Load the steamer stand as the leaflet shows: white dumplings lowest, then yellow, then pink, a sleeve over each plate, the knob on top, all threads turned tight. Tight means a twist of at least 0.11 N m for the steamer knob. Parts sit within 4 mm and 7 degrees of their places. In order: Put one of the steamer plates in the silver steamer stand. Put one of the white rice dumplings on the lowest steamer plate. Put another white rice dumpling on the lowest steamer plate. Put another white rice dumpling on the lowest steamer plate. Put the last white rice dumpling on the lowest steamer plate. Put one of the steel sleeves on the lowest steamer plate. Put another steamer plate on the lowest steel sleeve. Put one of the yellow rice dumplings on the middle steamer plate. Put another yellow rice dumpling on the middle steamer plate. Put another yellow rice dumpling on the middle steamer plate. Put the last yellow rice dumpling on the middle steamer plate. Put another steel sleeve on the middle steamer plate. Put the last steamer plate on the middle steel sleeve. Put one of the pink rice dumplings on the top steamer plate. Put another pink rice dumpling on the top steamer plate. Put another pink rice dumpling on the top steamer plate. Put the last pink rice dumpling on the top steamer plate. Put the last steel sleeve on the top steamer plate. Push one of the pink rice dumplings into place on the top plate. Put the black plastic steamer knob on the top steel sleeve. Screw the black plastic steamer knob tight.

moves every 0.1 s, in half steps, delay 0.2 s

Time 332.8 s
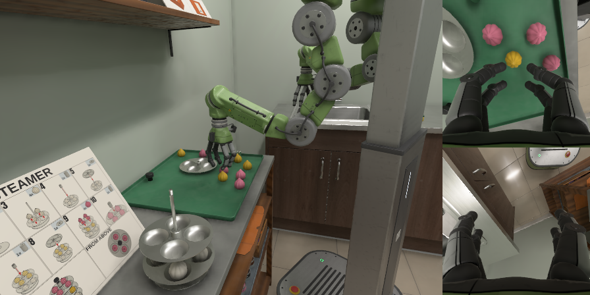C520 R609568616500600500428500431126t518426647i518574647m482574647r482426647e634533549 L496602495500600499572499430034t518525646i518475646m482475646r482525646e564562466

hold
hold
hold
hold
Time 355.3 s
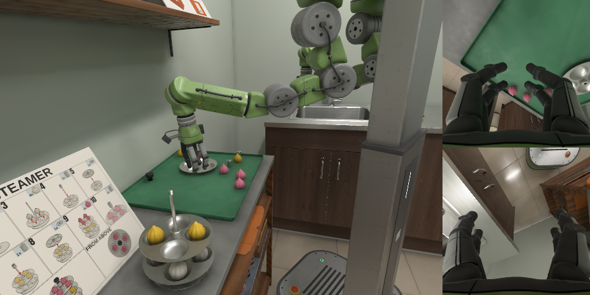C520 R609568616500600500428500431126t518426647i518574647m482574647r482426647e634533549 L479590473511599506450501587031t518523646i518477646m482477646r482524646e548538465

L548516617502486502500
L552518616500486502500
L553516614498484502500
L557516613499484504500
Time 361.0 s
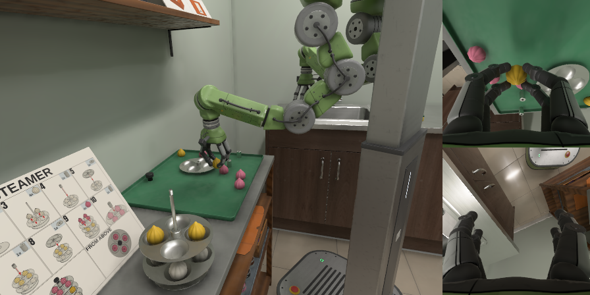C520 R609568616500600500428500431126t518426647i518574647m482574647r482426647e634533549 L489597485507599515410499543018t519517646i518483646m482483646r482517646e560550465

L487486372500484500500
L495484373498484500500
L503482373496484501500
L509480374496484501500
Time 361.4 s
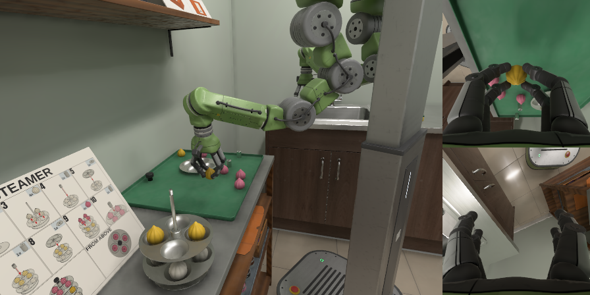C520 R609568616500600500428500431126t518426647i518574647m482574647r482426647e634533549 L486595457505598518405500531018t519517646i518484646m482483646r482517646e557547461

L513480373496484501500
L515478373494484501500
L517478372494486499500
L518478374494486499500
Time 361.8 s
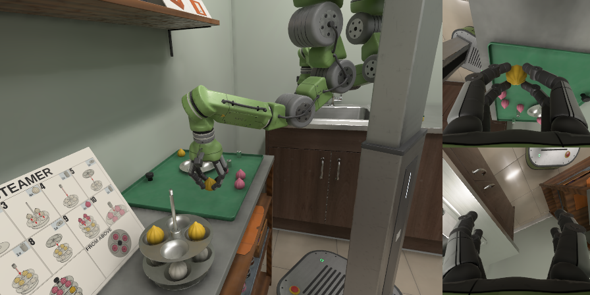C520 R609568616500600500428500431126t518426647i518574647m482574647r482426647e634533549 L488590430502599517402499519018t519517646i518484645m482483646r482517646e553542455

Re500502500 L518476374492484500500e474472452
L516478374492486500500
L508480378494486501500
L501484385494486501500
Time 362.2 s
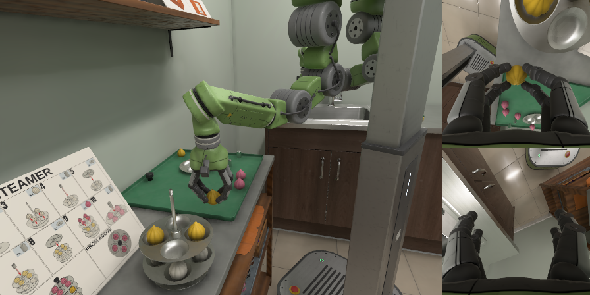C520 R609568616500600500428500431126t518426647i518574647m482574647r482426647e634533549 L492585399501599513400500507018t519517646i518484645m482483646r482517646e548537444

L490486398494488499500
L476490413494490499500
L463494428492492502500
L452496444492494502500
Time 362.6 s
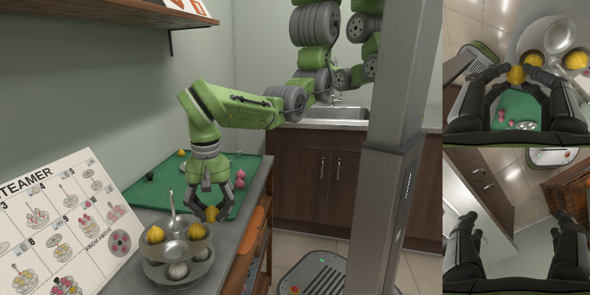C520 R609568616500600500428500431126t518426647i518574647m482574647r482426647e634533549 L490583380500599511400501499018t519517646i518484645m482483646r482517646e540532430

L440500463
L426504478492500500500
L434510489490500502500
L459514498
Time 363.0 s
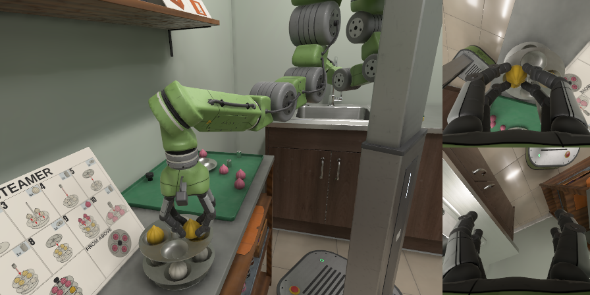C520 R609568616500600500428500431126t518426647i518574647m482574647r482426647e634533549 L477584370501600507400501496018t519517646i518484645m482483646r482517646e529529422

L482512504
L495504503t500499500i501500500m500502499r500498499
L500498500498500500500i500499500m500501499r500499499
hold
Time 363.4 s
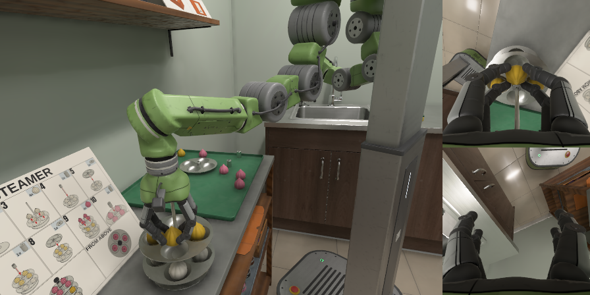C520 R609568616500600500428500431126t518426647i518574647m482574647r482426647e634533549 L471586370500600504400500496018t519517646i518484645m482483646r482517646e526529421

hold
Li500501500
hold
L502498502
hold
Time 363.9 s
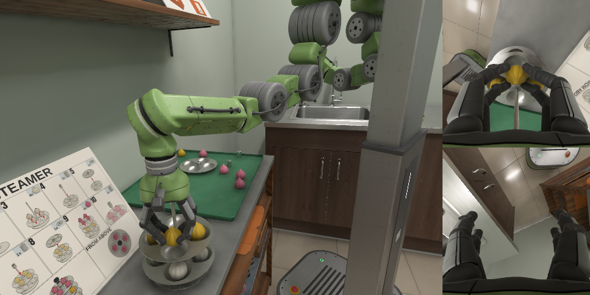C520 R609568616500600500428500431126t518426647i518574647m482574647r482426647e634533549 L471586370500600504400500496019t519517646i518483646m482483645r482517645e526529421

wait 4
L504498501
hold
hold
hold
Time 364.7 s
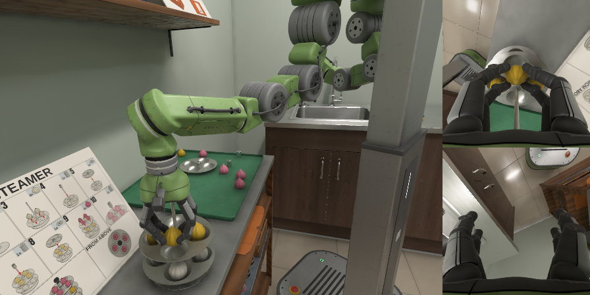C520 R609568616500600500428500431126t518426647i518574647m482574647r482426647e634533549 L471586370500600504400500496019t519517646i518483646m482483645r482517645e526529422

L502514502
L502528502r501499500
L502528502m501501500r501499500
L502520500t499500500i501501500m501501500r501499500
L502510500i501501500m501501500r501499500
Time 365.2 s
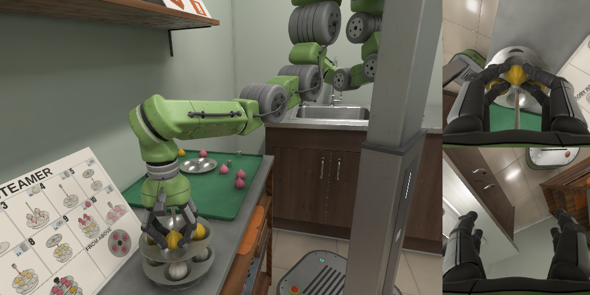C520 R609568616500600500428500431126t518426647i518574647m482574647r482426647e634533549 L471591370500600504400500496019t519517646i518483646m482483645r482518646e526531422

Li501500500m501501500
L502498502i501500500m501501500r501500500
hold
hold
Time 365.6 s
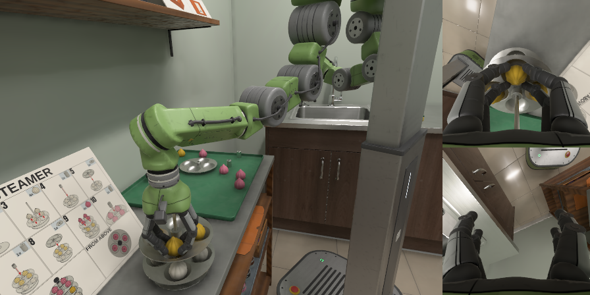C520 R609568616500600500428500431126t518426647i518574647m482574647r482426647e634533549 L471593370500600504400500496019t518517646i518482646m482482646r482518646e526532422

Lm500501500
Lt500501500m500499500
Lt500502500i500498500m500498500r500501500
Lt500503500i500497500m500497500r500502500
Li500497500r500503500
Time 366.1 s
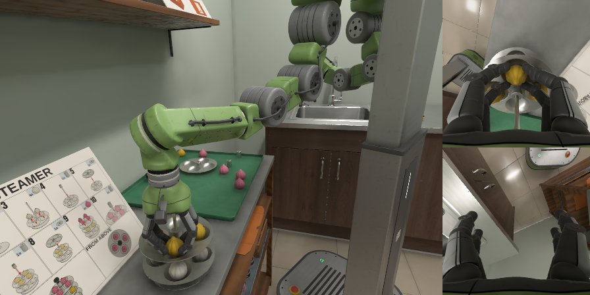C520 R609568616500600500428500431126t518426647i518574647m482574647r482426647e634533549 L471593370500600504400500496020t518518646i518482646m482482646r482518646e526532422

Lt500502500i500497500
Lt500502500m500498500r500502500
L504494499r500502501
L504476499m500498501
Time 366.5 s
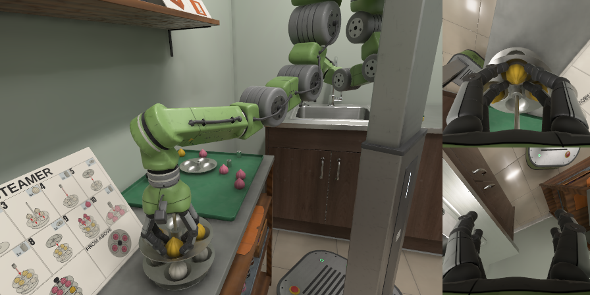C520 R609568616500600500428500431126t518426647i518574647m482574647r482426647e634533549 L471593370500600504400500496027t518521646i518479646m482479646r482521646e526532422

L502456502t501501501i500499501
L502440502
L503438504500496500500i500499500
L502462518498490500500
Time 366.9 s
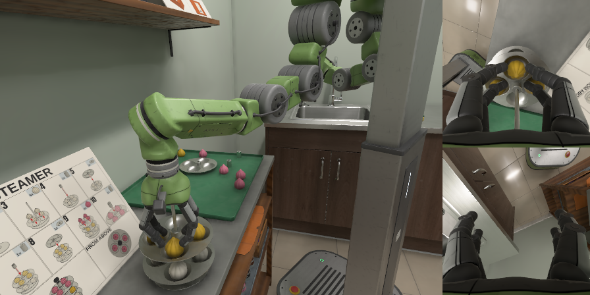C520 R609568616500600500428500431126t518426647i518574647m482574647r482426647e634533549 L471583370500600503400500496030t519523647i518477647m482477647r482523647e527529422

L501490535498488498500
L499504555
L496510572498498500500
L489510580498502500500
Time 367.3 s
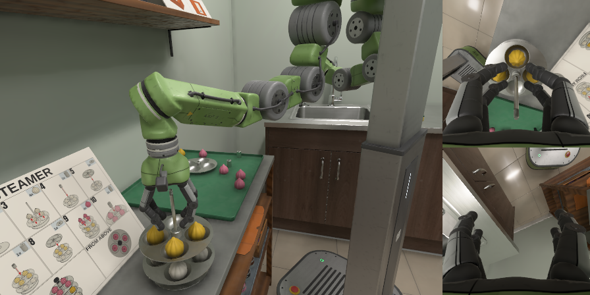C520 R609568616500600500428500431126t518426647i518574647m482574647r482426647e634533549 L471581380500600502401500489030t519523647i518477646m482477647r482523647e528530427

L481508577500504498500
L466508562500506498500
L454510546500508500500
L458508525500508502500
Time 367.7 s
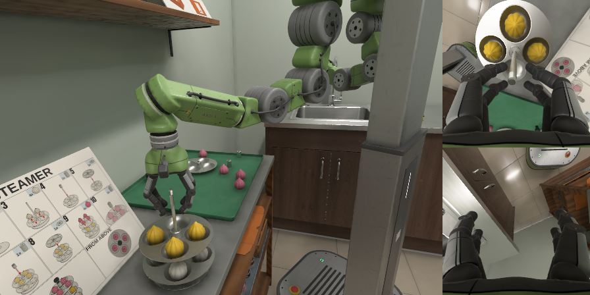C520 R609568616500600500428500431126t518426647i518574647m482574647r482426647e634533549 L465583395500600500400500493030t519523647i518477646m482477647r482523647e528534436

L471506508500506502500
L488502500
hold
hold
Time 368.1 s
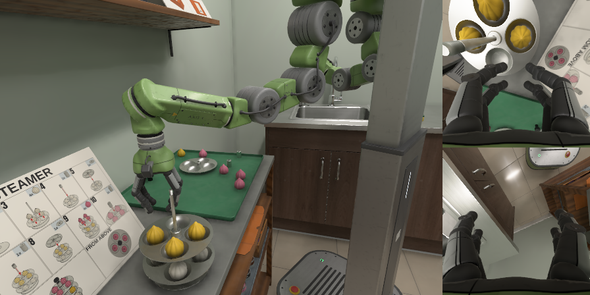C520 R609568616500600500428500431126t518426647i518574647m482574647r482426647e634533549 L459584397500600500400500496030t519523647i518477646m482477647r482523647e524534436

hold
L502498500 B501499499
B504492491
B510481479
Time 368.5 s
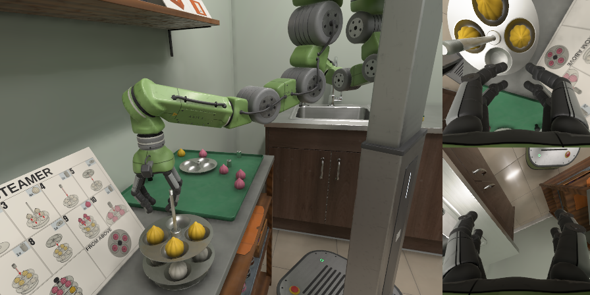C520 R610568616500600500427500431126t518426647i518574647m482574647r482426647e634533549 L459584398500600500400500497030t519523647i518477646m482477647r482523647e524534437

B514473471
B513476475
B507488488
hold
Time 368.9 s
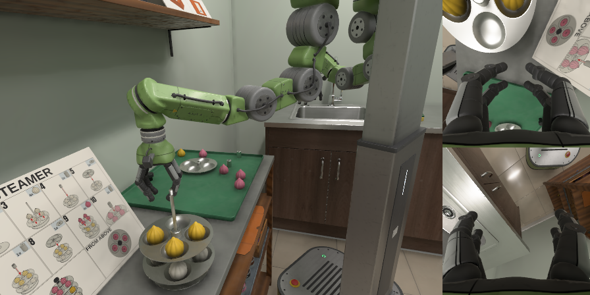C520 R623568627500600500423500436126t518426647i518574647m482574647r482426647e642534558 L457584419500600500400500503030t519523647i518477646m482477647r482523647e525534454

hold
hold
hold
hold
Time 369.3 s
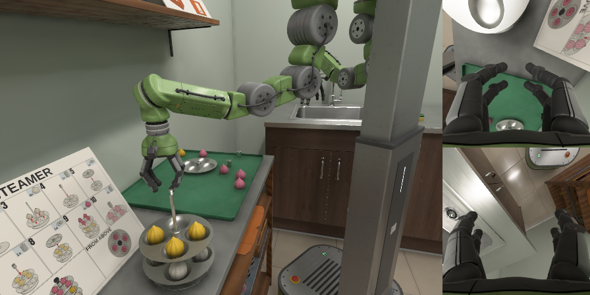C520 R622567626500600500423500436126t518426647i518574647m482574647r482426647e643533558 L456585418500600501400500504030t519523647i518477646m482477647r482523647e525534454

hold
hold
hold
hold
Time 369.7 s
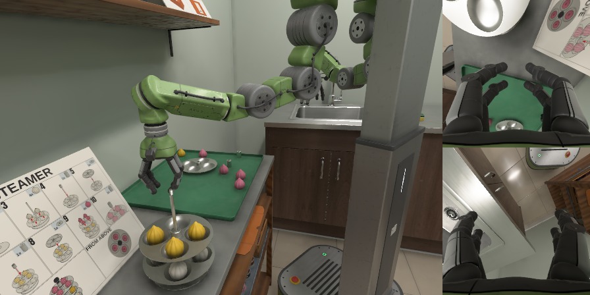C520 R623568628500600500423500436126t518426647i518574647m482574647r482426647e642533559 L457584421499600500400499504030t519523647i518477646m482477647r482523647e525534454

R500496494 L499504517t500502500i500498500m500498500r500502500
L497506549500498500500
L496506582502490499500r500502500
L495506607504482499500
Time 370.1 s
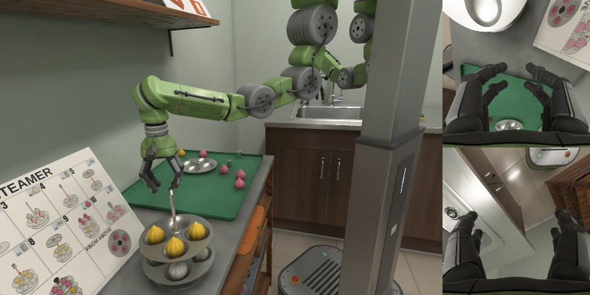C520 R623568627500600500423500436126t518426647i518574647m482574647r482426647e642533558 L456585424500600500400500503032t519524647i518476646m482476647r482524647e525535457

L495510618504476499500
L494512618504472501500
L491514617506470500500
L493512616507470502500
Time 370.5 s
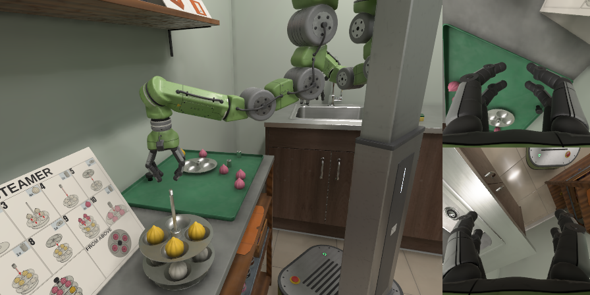C520 R623568628500600500423500436126t518426647i518574647m482574647r482426647e642533559 L454588453499600503401500483034t519525647i518475646m482475647r482525647e528540467

L493512616507470502500
L494510618507470502500
L492510619507470502500
L492510619507468502500
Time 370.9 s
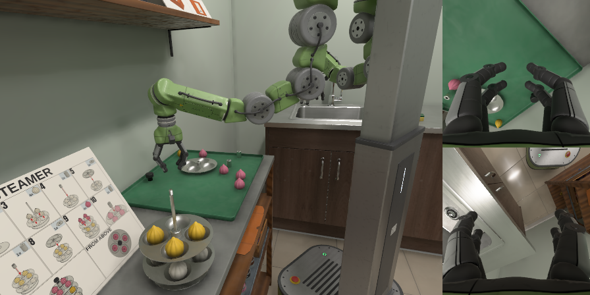C520 R623568627500600500423500436126t518426647i518574647m482574647r482426647e642533558 L452591479497600506408500461034t519525647i518475646m482475647r482525647e529545476

L494510618505468503500
L494510618505470503500
L494510618507470504500
L492510619505468505500
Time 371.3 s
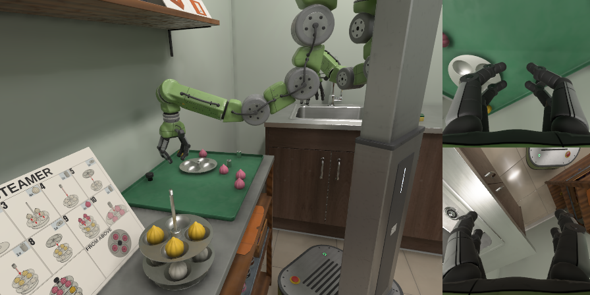C520 R623568627500600500423500436126t518426647i518574647m482574647r482426647e642533558 L450593503494600508418500443034t519525647i518475646m482475647r482525647e528547485

L492510619505468505500
L494510618505468505500
L494510618505468505500
L491512617504468505500
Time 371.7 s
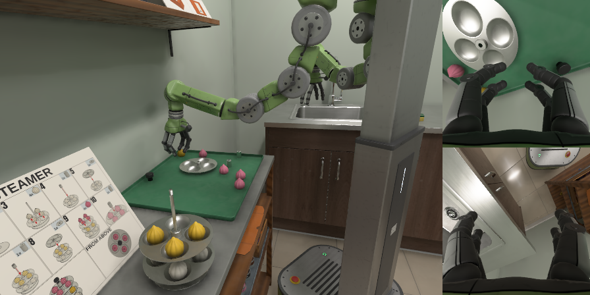C520 R623568627500600500423500436126t518426647i518574647m482574647r482426647e642533558 L448596529489599509434500425034t519525647i518475646m482475647r482525647e525547496

L492514619504468507500
L493514614504470507500
L493516602504474505500
L495518585504478505500
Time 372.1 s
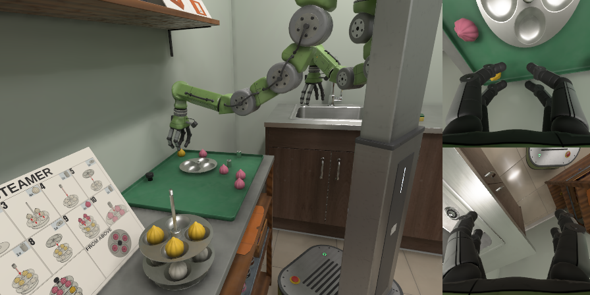C520 R623568628500600500423500436126t518426647i518574647m482574647r482426647e642533558 L445600559483598507456499410034t519525647i518475646m482475647r482525647e521542509

L496520553503486503500
L498518521503492503500
L498510501
L501502496
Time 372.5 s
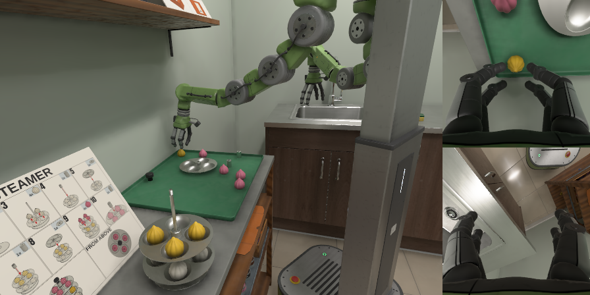C520 R623568628500600500423500436126t518426647i518574647m482574647r482426647e643533558 L445604569481598507465500406034t519525647i518475646m482475647r482525647e518536518

hold
hold
hold
hold
hold
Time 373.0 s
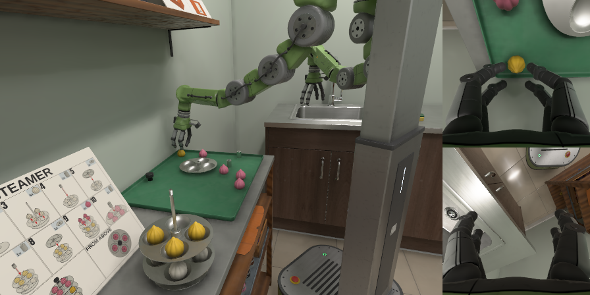C520 R623568628500600500423500436126t518426647i518574647m482574647r482426647e643533558 L444605569480598507465500406034t519525647i518475646m482475647r482525647e518536518

L499512498
L499526498
L500534500
L502536499
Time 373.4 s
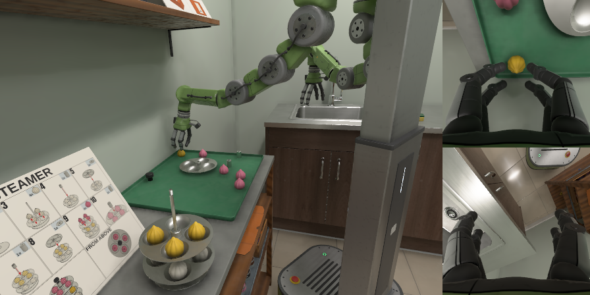C520 R623568628500600500423500436126t518426647i518574647m482574647r482426647e643533558 L444607569480598507465500406034t519525647i518475646m482475647r482525647e518535518

L501526498
L501516498
L503506497500500500500
L503500497
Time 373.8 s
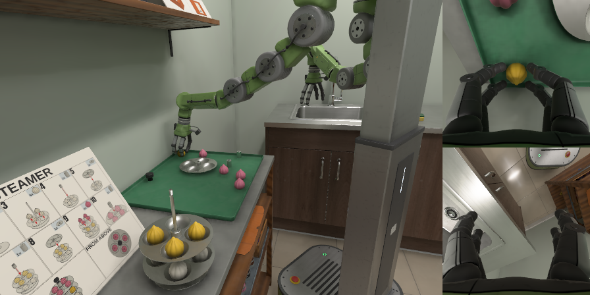C520 R623568628500600500423500436126t518426647i518574647m482574647r482426647e643533558 L444614569480598507465500406034t519525647i518475646m482475647r482525647e516534519

hold
hold
hold
Lt500494500i500505500m500506500r500494500
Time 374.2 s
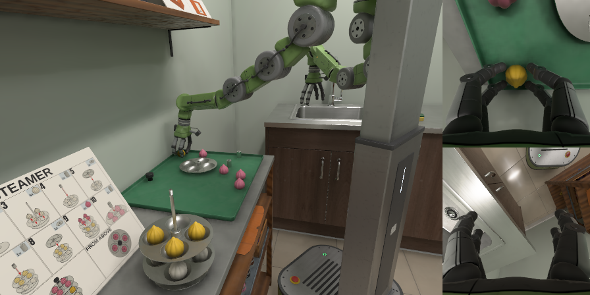C520 R623568628500600500423500436126t518426647i518574647m482574647r482426647e643533558 L444615569481598507465500406034t519525647i518475646m482475647r482525647e516533519

Lt500488500i500511500m500512500r500488500
Lt500487500i500511500m500513500r500487500
Lt500494499i500510500m500506499r500494499
Li500503499m500505498r500496498
Lt500495497i500507497m500509496r500492496
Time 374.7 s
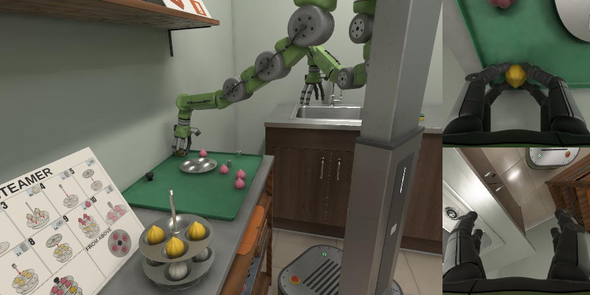C520 R623568628500600500423500436126t518426647i518574647m482574647r482426647e643533558 L444614569480598507465500406018t519516648i518482648m482482648r482517648e516533519

L502486499
L502460499m500508497
L503442495
L504438491500498500500
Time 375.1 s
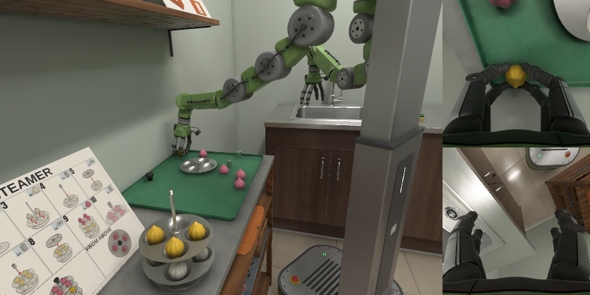C520 R623568628500600500423500436126t518426647i518574647m482574647r482426647e643533558 L444611569480598507465500406017t519515647i518483647m482483647r482517647e517534519

L506444469499490498500
L510456439499480498500
L516472408499470498500
L518478387499464498500
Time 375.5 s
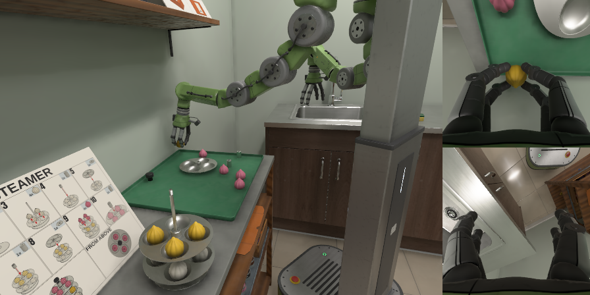C520 R623568628500600500423500436126t518426647i518574647m482574647r482426647e643533558 L445599562480598506472500404017t519515647i518483647m482483647r482516646e521540513

L519480376499460496500
L519484374499458496500
L519486374499458496500
L519486374499458496500
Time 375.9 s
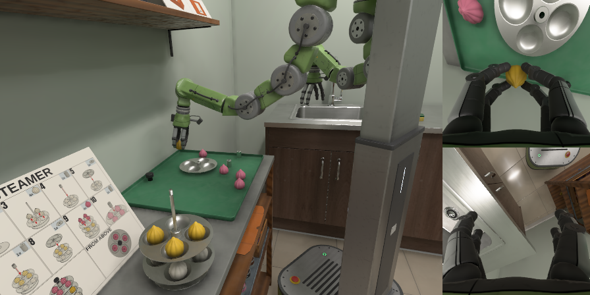C520 R623568627500600500423500436126t518426647i518574647m482574647r482426647e643533558 L449594533481598500505501400017t519515647i518483647m482483647r482516646e528549501

L517488375497458497500
L518488372497456497500
L518488372499458496500
L518488372499458496500
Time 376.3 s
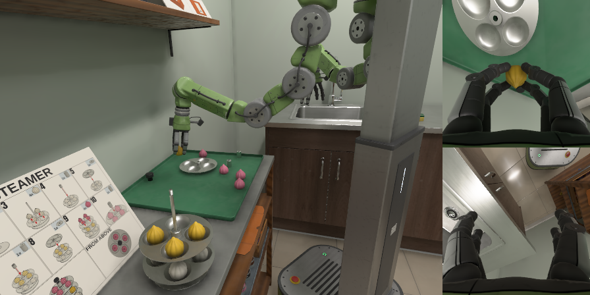C520 R623568628500600500423500436126t518426647i518574647m482574647r482426647e642533558 L453591505484599495536501407017t519515647i518483647m482483647r482516646e534553490

L518488372499458498500
L518488372499458498500
L518488372499458496500
L520490372499458496500
